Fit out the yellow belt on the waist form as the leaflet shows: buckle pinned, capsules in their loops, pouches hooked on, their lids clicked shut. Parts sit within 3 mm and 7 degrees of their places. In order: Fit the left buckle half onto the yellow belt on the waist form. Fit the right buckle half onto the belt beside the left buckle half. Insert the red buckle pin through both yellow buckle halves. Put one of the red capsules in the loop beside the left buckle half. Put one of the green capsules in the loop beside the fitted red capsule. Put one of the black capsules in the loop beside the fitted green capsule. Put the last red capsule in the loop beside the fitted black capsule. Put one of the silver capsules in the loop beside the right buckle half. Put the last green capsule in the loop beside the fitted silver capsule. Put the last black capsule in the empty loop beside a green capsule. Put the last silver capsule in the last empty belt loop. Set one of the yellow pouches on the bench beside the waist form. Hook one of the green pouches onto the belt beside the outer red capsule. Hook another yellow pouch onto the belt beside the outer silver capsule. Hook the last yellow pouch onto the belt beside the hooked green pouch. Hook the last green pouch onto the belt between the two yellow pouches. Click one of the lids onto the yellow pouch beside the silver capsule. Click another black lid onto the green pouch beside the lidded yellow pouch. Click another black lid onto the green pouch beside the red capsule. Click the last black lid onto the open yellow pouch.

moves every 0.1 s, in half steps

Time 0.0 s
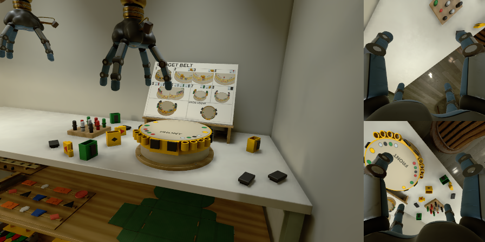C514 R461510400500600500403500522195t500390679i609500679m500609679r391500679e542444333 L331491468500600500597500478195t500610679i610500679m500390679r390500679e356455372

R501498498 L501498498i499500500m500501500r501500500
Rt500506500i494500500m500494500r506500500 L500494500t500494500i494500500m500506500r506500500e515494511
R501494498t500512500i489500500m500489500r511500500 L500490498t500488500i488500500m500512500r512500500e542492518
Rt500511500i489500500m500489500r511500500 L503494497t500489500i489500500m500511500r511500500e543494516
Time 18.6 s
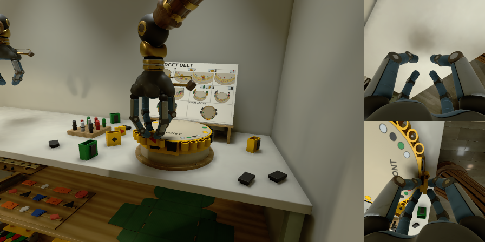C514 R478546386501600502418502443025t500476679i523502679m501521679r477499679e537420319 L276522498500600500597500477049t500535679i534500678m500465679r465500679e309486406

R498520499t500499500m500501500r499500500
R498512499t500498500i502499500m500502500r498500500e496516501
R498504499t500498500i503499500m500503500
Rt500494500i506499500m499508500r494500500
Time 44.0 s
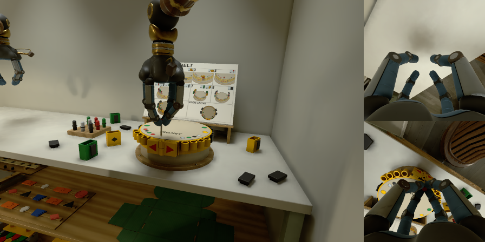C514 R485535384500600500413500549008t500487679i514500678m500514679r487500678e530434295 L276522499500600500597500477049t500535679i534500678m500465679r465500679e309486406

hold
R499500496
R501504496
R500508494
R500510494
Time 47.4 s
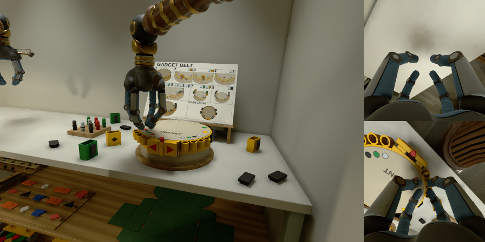C514 R469542399500600500405500530025t500478679i522500678m500522679r478500678e528444318 L276522499500600500597500477049t500535679i534500678m500465679r465500679e309486406

R422500572500474500500
R422500572502472499500
R422500572502472499500
R422500572500472500500
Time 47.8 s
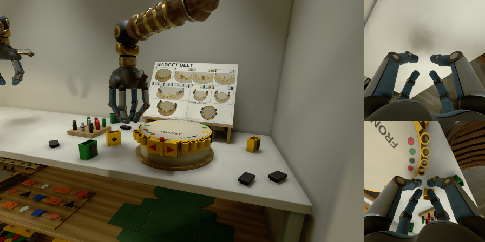C514 R450543418500600499400500506025t500478679i522500678m500522679r478500678e522448343 L276522499500600500597500477049t500535679i534500678m500465679r465500679e309487406

R422500572502472499500
R422498574502474501500
R422498572502474501500
R424500572502472501500
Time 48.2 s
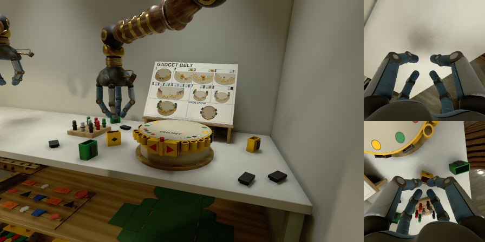C514 R433543435500600499401500485025t500478679i522500678m500522679r478500678e512450366 L276522499500600500597500477049t500535679i534500678m500465679r465500679e309487406

R424500572502472501500
R424500574502472499500
R424500574502474499500
R426500573502474501500
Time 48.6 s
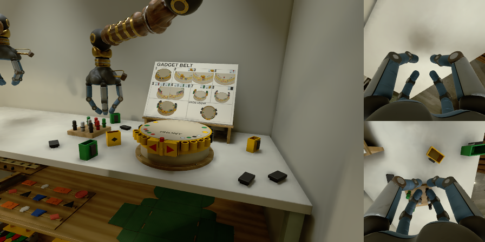C514 R416544452501600499406500465025t500478679i522500678m500522679r478500678e497449386 L276522499500600500597500477049t500535679i534500678m500465679r465500679e309487406

R429502568502474501500
R437506560502476501500
R452510546502482501500e444492546
R471514530502488501500
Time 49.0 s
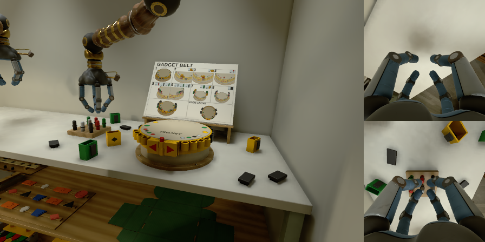C514 R403545463500600499413500451025t500478679i522500678m500522679r478500678e482448400 L275522499500600500597500477049t500535679i534500678m500465679r465500679e309487406

R488514516
R499512502
R503506497
hold
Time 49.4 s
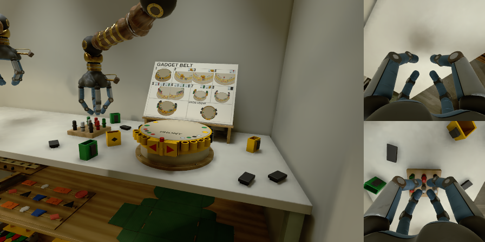C514 R402548465500600499414500449025t500478679i522500678m500522679r478500678e479448401 L276522499500600500597500477049t500535679i534500678m500465679r465500679e309487406

hold
hold
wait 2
R505498497
hold
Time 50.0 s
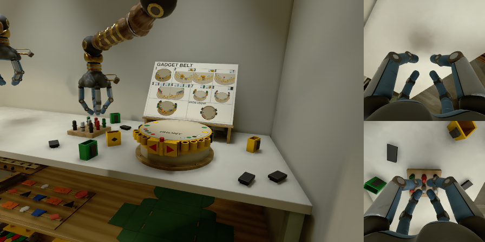C514 R402548465500600500414500449025t500478679i522500678m500522679r478500678e479448401 L275522499500600500597500477049t500535679i534500678m500465679r465500679e309487406

hold
hold
R501504498
R499512498
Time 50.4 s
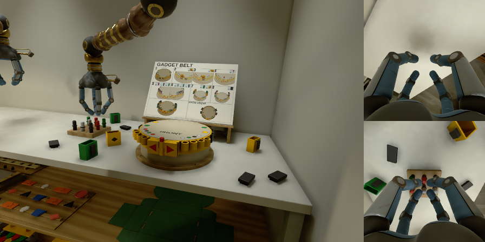C514 R402549465500600499414500449025t500478679i522500678m500522679r478500678e479448401 L275522499500600500597500477049t500535679i534500678m500465679r465500679e309487406

R499522498502498499500
R501528498
R501530498
R499532498
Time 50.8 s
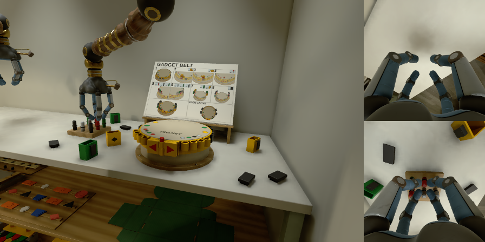C514 R402555466500600500414500448025t500478679i522500678m500522679r478500678e477451400 L275522499500600500597500477049t500535679i534500678m500465679r465500679e309487406

R499528498
R501522498t500503500i498500500m500497500r502500500
R503514497t500505500i496500500m500494500r504500500
R501508498t500505500
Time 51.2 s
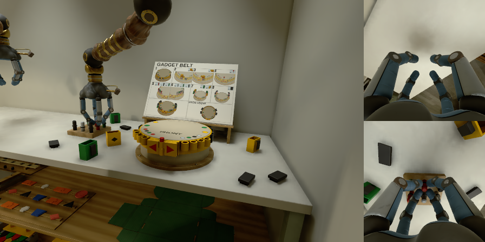C514 R402560466500600500414500448018t500481679i520500679m500519679r481500679e475454400 L275522499500600500597500477049t500535679i534500678m500465679r465500679e309487406

R501502498t500505500i495500500m500494499r505500500
Rt500505500i495500500m500494499r505500500
Rt500500499i495500500m500499500r505500500
Rt500499499i495500500r499500500
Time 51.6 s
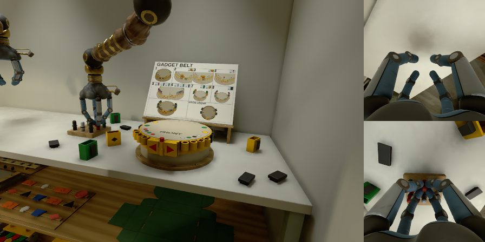C514 R402560466500600500414500448014t500483679i516500680m500517680r483500680e475454400 L275522499500600500597500477049t500535679i534500678m500465679r465500679e309487406

R501498498t500505497i495500497m500493496r506500496
R501488498t500510496i489500493m500486493r512500493e498490509
R501476498t500511495i488500492m500485492r515500492
R505456495t500509496r514500493
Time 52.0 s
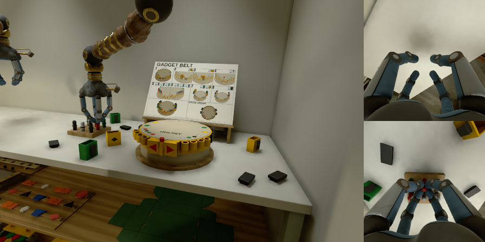C514 R402558466500600500414500448010t500485679i515500678m500516679r484500679e476452400 L275522499500600500597500477049t500535679i534500678m500465679r465500679e309487406

R511440487500502500500
R522438474500504500500t500510495i488500493m500485491r514500492
R537448459500506500500t500511494i486500492m500483490r516500491
R554464445498508501500t500512493i485500491m500481489r518500490e563488463
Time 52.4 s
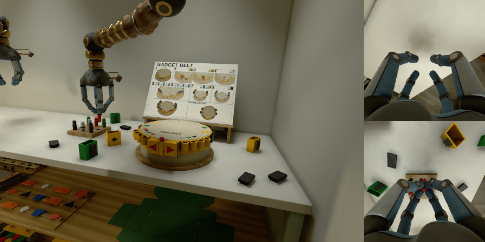C514 R408545459500600501413501451010t500486679i514500678m500515679r484500679e486448397 L275522499500600500597500477049t500535679i534500678m500465679r465500679e309487406

R565478431498510501500t500513493i484500490r518500489e568492451
R569484426498510501500
R571486424498510501500
R571486424498512499500
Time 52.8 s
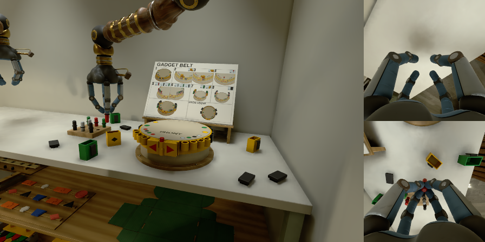C514 R423541443500600501409500459010t500486679i514501678m500516679r484500679e502447383 L276522499500600500597500477049t500535679i534500678m500465679r465500679e309487406

R569486426498512499500
R569486426498510501500
R569486426498510501500e557480425
R569486424498510499500
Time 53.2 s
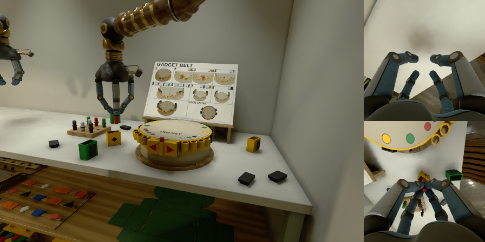C514 R436538429500600501406500465010t500486679i514501678m500516679r484500679e516445365 L276522499500600500597500477049t500535679i534500678m500465679r465500679e309486406

R569486424498510499500
R569486426498512501500
R569486426498512501500
R569486426498510499500i485499491m501481489r518501490
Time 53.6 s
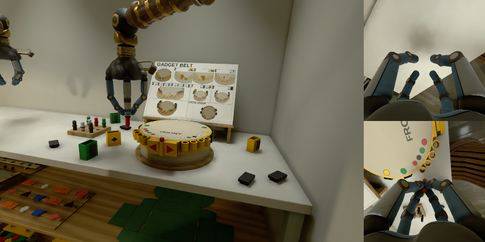C514 R454535411500600501403500475010t500486679i514501678m500516679r484500679e527439344 L276522498500600500597500477049t500535679i534500678m500465679r465500679e309486406

R568486426498510499500
R564490429498510501500
R557494435498510501500t500511494i488500493m500483491r515500492
R545502451498508499500t500510494i490500494m500485492r513500493
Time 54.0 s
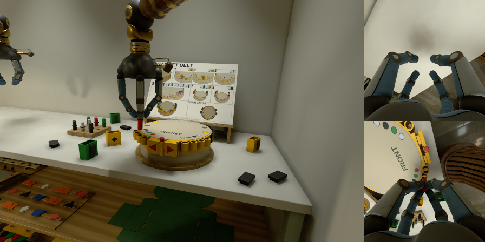C514 R468533396500600501402500482010t500486679i515500678m500516679r484501679e533432323 L276522498500600500597500477049t500535679i534500678m500465679r465500679e309486406

R529508468499504498500t500510495i490500495r512500493
R514510482500502500500
R504508493
R499506498
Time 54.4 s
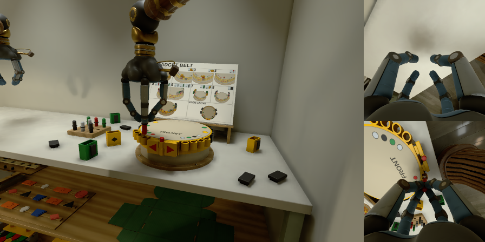C514 R471536393500600501401500483010t500486679i515501679m500516679r484501679e534430317 L276522499500600500597500477049t500535679i534500678m500465679r465500679e309486406

hold
hold
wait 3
R496498499
hold
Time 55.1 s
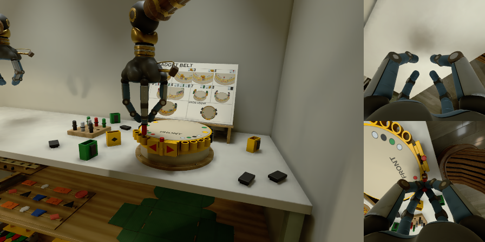C514 R470536393500600500401500483010t500486679i515501679m500516679r484501679e533431317 L276522498500600500597500477049t500535679i534500678m500465679r465500679e309486406

hold
hold
R499502498499500498500
R499506498
R498512499t501511494i491500495r512501494
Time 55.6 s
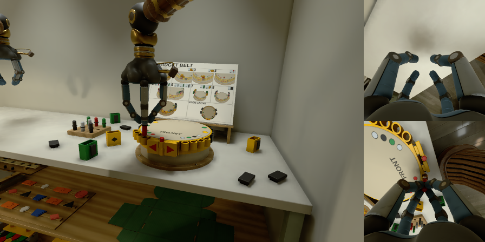C514 R471537393501600500401501483010t500486679i515501679m500516679r484501679e533431318 L276522499500600500597500477049t500535679i534500678m500465679r465500679e309486406

R498516499499500498500
R497520497
R498522499t500508495i493500496m500488493r509500495
R498526499t500503499i498500499m500496498r503500499
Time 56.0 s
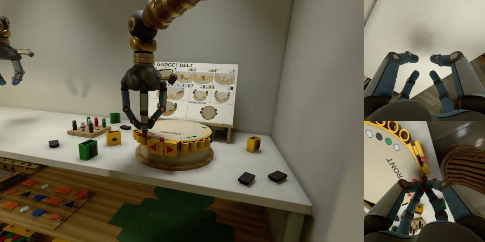C514 R471542393502600500401501483011t500486679i515501679m500516680r484501679e532434319 L276522499500600500597500477049t500535679i534500678m500465679r465500679e309486406

R498526499t500499500i501500500m500501500r499500500
R499520498t500498500i501500500m500501500r499500500
R499512498t500498500i502500500m500501500r498500500
Rt500498499i502500499m500502499r498500499
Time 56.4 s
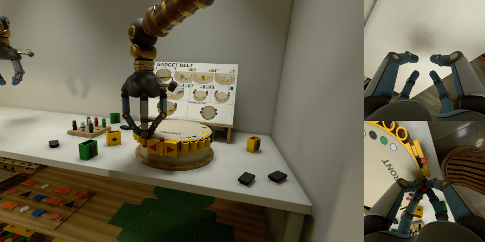C514 R471546393502600500401501483015t500484679i517501679m500518680r482501680e531436319 L276522499500600500597500477049t500535679i534500678m500465679r465500679e309486406

Rt500494500i505500500m500505499r495500499
Rm500504499r496499499
Ri503499500r497499500
R498496499
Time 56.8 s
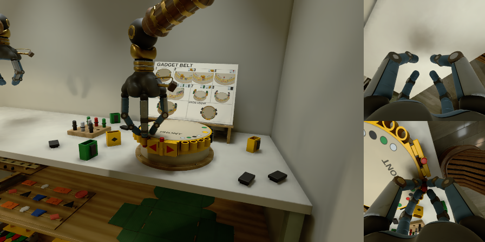C514 R471546393502600500401501483024t500478679i521500679m500522679r478500678e531436319 L276522498500600500597500477049t500535679i534500678m500465679r465500679e309486406

R498488499
R498476499i501500500
R493462504
R485454512
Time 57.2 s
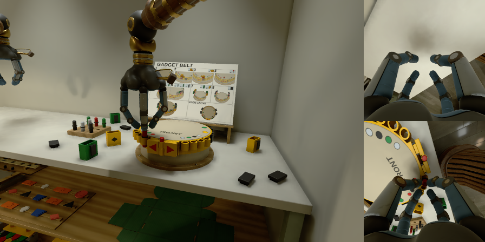C514 R470541394502600500401502483025t500478679i522500678m500522679r478500679e532434320 L276522498500600500597500477049t500535679i534500678m500465679r465500679e309486406

R468458527498496501500
R454472545498494501500
R439490559500494500500
R433502567500492500500e469540593
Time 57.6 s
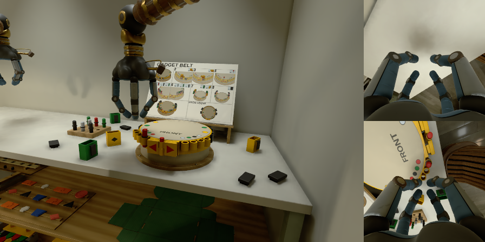C514 R459535405501600500402501479025t500478679i522500679m500522679r478500679e531435333 L276522499500600500597500477049t500535679i534500678m500465679r465500679e309486406

R427506569500490500500
R429506568502492499500
R429506568502492499500
R429506568502490499500
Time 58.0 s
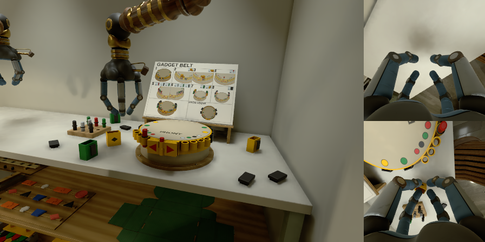C514 R443537421501600499404501472025t500478679i522500679m500522679r478500679e522443354 L276522499500600500597500477049t500535679i534500678m500465679r465500679e309487406

R430506570502490501500
R430506570501492502500
R430506570502492499500
R429506568502492499500
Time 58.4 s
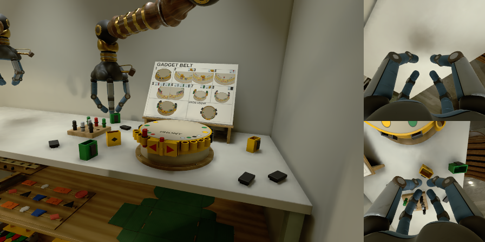C514 R427539438501600499406501466025t500478679i522500679m500522679r478500679e509447374 L276522499500600500597500477049t500535679i534500678m500465679r465500679e309487406

R429506568502492501500
R431506568502490501500
R431506568502490501500
R431506570502492501500e427496569
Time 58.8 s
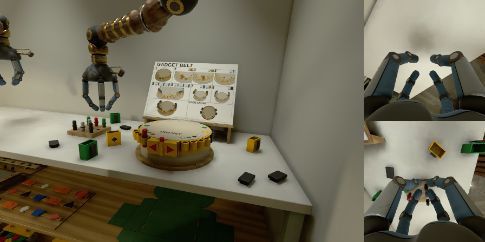C514 R412541453501600498409500459025t500478679i522500679m500522679r478500679e494449390 L276522499500600500597500477049t500535679i534500678m500465679r465500679e309487406

R431506570502492501500e425492567
R431506570504492501500e421494562
R431506570504492501500e416494557
R433506569502492501500
